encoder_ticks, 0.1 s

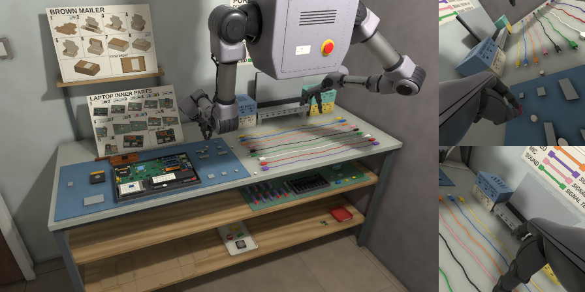R joints -37 43 125 26 -44 13, 320 -370 173, 0 0 -100, 97 25 0, 96, tips 15 -12 123, 26 105 124, 5 106 125, -16 106 122, -40 102 103. L joints 3 -2 88 32 -77 -70, 428 161 53, 0 1 -100, -41 91 1, 0, tips 15 -39 125, 21 -55 126, 5 -45 63, -12 -42 56, -28 -40 51. Torso joints 628. Base. Camera -853 611 814, 79 -32 -52, -37 -93 0
1626,2542,3471,2341,1544,2198,96,15,-12,123,26,105,124,5,106,125,-16,106,122,-40,102,103,2085,2023,3046,2407,1176,1257,0,15,-39,125,21,-55,126,5,-45,63,-12,-42,56,-28,-40,51,628,0,0,2048

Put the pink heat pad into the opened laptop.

1626,2541,3471,2341,1544,2198,96,15,-12,123,26,105,124,5,106,125,-16,106,122,-40,102,103,2081,2026,3056,2409,1171,1260,0,17,-54,119,20,-41,120,5,-45,63,-12,-43,56,-27,-40,51,628,0,0,2048
